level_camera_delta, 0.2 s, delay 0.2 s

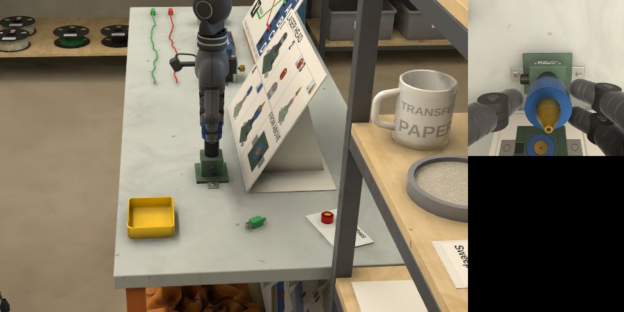R -32 730 1478, 0 100 0, -3 0 100, 45, tips 0 -35 176, 15 33 178, -15 33 178. Camera 849, 1 48 88, 100 -2 0

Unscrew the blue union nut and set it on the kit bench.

R498500501501588500501t500500500i500500500m500500500
